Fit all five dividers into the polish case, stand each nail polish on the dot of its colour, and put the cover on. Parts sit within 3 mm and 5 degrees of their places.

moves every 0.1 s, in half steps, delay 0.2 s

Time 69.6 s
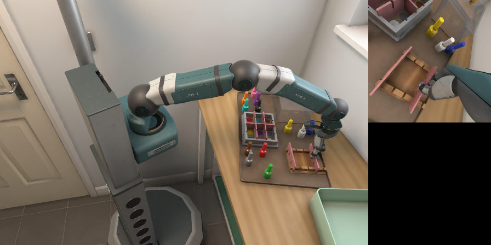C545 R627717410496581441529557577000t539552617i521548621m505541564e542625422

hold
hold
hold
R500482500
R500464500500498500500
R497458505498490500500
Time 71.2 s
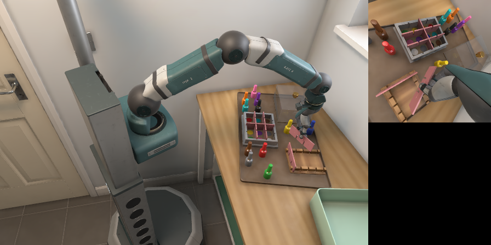C545 R614702430524578443483561577000t537552618i521548621m505541564e531603432

R447492569499462502500
R447494567497462505500
R446496565497464505500
R448498565499464504500
R450498562499462502500
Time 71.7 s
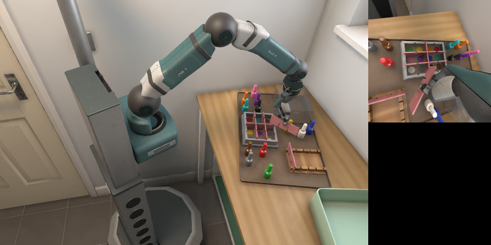C545 R600700448540578453456562565000t537552618i521548621m505541564e522594440

R451500558499462502500
R454502555497462505500
R459504549497462505500
R462508545497462505500
R467510535499464502500
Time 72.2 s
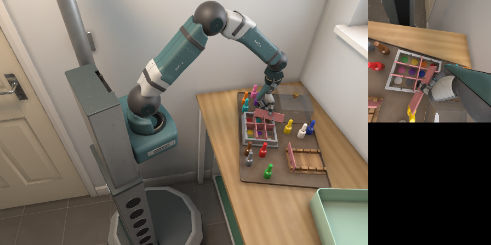C545 R589701464552579467435561545000t537552618i521548621m505541564e515589446

R476510527499468502500
R487510514499476502500
R495512505499486502500
hold
R500504500
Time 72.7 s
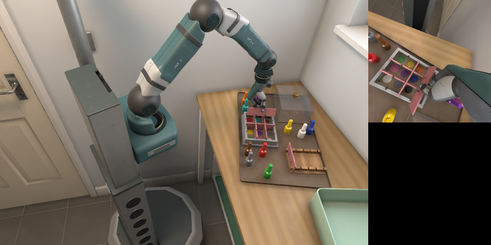C545 R583704470557580480425560526000t537552618i521548621m505541564e513588449

R498502500500500500500
hold
hold
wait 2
R500504500500502500500
R498508500500504500500
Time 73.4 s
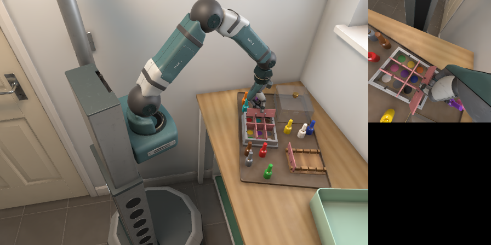C545 R583704470557580480425560526000t537552618i521548621m505541564e514588449

R498508500
R498506499
R500506498
R502506500
R502508500
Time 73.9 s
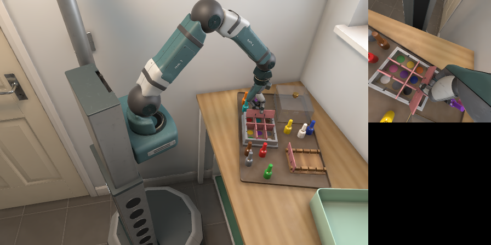C545 R583706470557580479425560527000t537552618i521548621m505541564e514589450

R500510498
R498512499
R498510499
R500506500
R500504500
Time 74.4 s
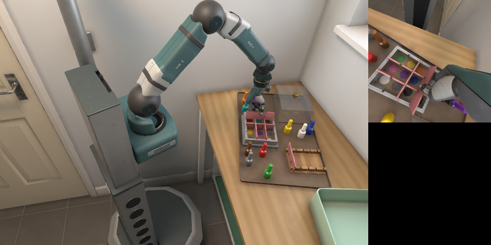C545 R583709470557580479425560527000t537552618i521548621m505541564e515590450

R499504502
R499502504
R502502501
R504502499
hold
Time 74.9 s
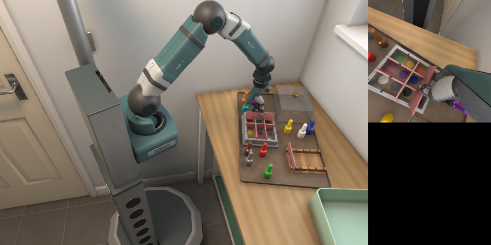C545 R583709470557580479425560527000t536551618i521548621m505541564e516591450

R501500504
R501502504
R499502502
R498502499
R497502497
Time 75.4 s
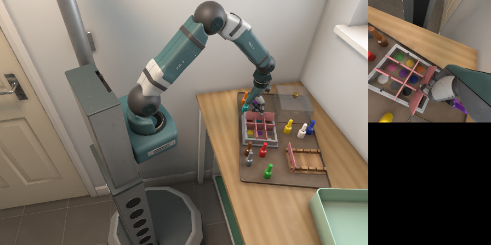C545 R583710471557580479425560527000t537551618i521549621m505541564e516591451

hold
hold
hold
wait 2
R499502494
R500502490500502500500
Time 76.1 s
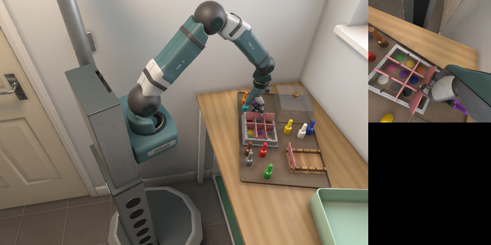C545 R583710470557580479425560527000t536551618i521548621m505541564e516591450

R499502488
R500502490500502500500
R500504492t492502500
R501504496
R500506500
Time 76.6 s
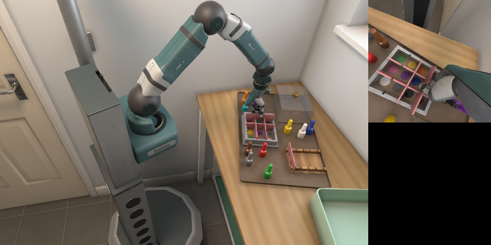C545 R583711468556580479425560528000t537551618i521548620m505541564e516591450

R500506500
R502510500
R501512498
R501512498
R501508498
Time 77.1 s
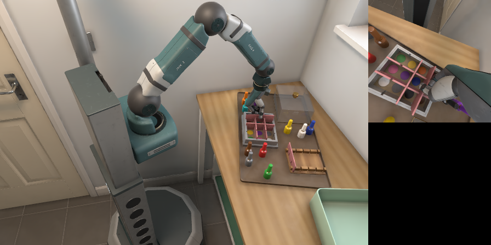C545 R583713469556580479425560528000t537551618i521548620m505541564e517592450

hold
hold
Rt502502499
hold
Rt502501499
R500502498t501500499
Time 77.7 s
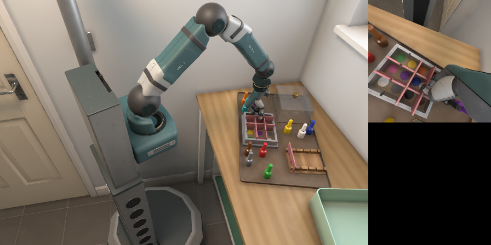C545 R583713469556580479425560528000t539551618i521547620m505541564e518593450

Rt501500500
Rt502499500
Rt503500499
Rt503500499
hold
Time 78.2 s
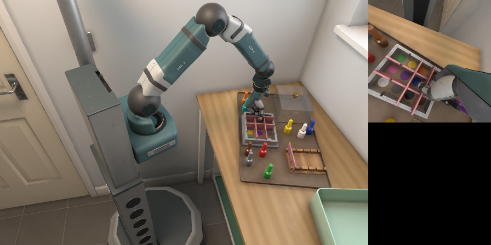C545 R583713468556580479425560528000t542551617i521547620m505541564e518593450

Rt503500499
hold
Rt503500499
R500498500t502500500
R500486502t502500500
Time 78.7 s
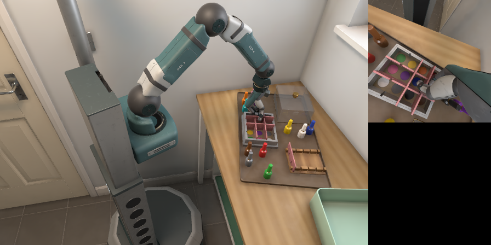C545 R583713468556580479425560528000t546551615i521547620m505541564e518593450

R499476502
R495482495
R488498486
R493510487500502500500
R499512494
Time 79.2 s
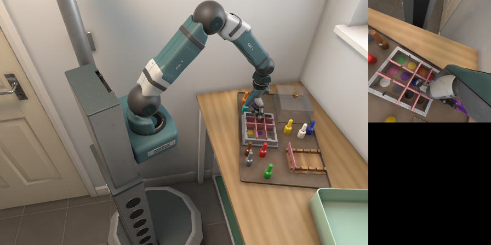C545 R581711467556580479425560528000t548551615i521548621m505541564e516590449

R500508500
hold
hold
hold
R500484502500502500500t501500499
R502468501500506500500
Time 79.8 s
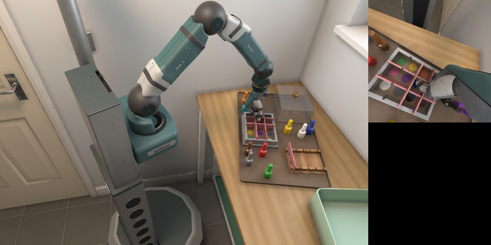C545 R581712467556580478426560529000t548551615i521547620m505541564e516591449

R506468492501518498500t501500500
R514480480501530496500
R519488468501536496500
R523490459503538495500
R525494452501540498500
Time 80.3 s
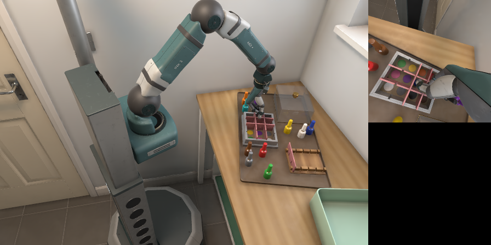C545 R583706464553579470432561541000t550550615i521548621m505541564e515588447

R528496448501540498500
R531498443501538498500
R533498440503538495500
R532500438503538495500
R532500436503540497500
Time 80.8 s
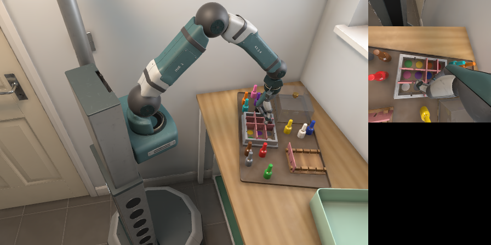C545 R590705450542578455452562562000t550551615i521548621m505541564e518590440

R532502436501538498500
R533504434503538497500
R533504434503538495500
R532506436503538495500
R530508439503540497500
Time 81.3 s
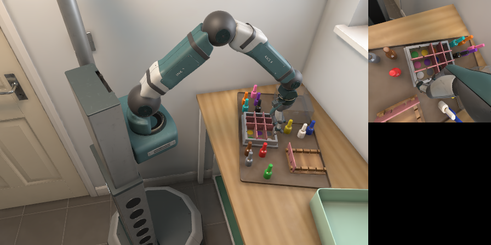C545 R598705433526578444479561576000t550551615i521548621m505541564e523594433

R529510441503540497500
R527512444503538495500
R522512449503536495500
R518512458503536495500
R513516470503534495500
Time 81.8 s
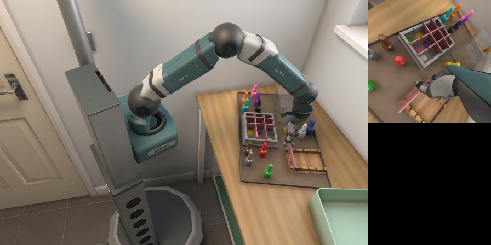C545 R604708417508579440509560580000t550551615i521548621m505541564e528599425

R508514482503524495500
R502510493501514498500
R500504498
R500502498500502500500
hold
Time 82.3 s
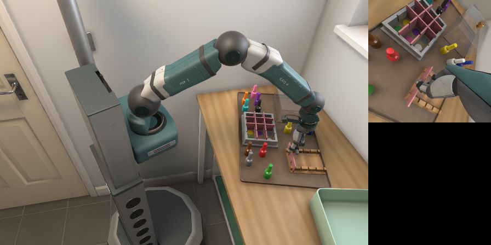C545 R606711412497581441529557577000t550550615i521548621m505541564e530602423

hold
hold
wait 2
R498516500
R498530500
R498530500
